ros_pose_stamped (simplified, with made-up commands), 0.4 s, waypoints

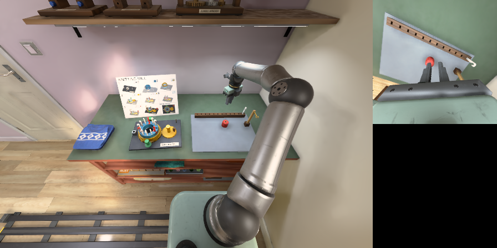R 653 -131 184, 0 0 -100, 50 -86 0, 17. Base. Head 0 50. Camera 9 150 724, 64 0 -77, 0 -100 0
pose: {position: {x: 0.6534, y: -0.1308, z: 0.1843}, orientation: {x: -0.966, y: -0.260, z: 0.001, w: 0.001}}
gripper: {position: 0.0170}
base: {forward: 0.0000, left: 0.0000, turn_left: 0.000}
head: {pan: 0.001, tilt: 0.873}

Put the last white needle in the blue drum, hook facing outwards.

pose: {position: {x: 0.6849, y: -0.2772, z: 0.1655}, orientation: {x: -1.000, y: -0.019, z: -0.001, w: 0.001}}
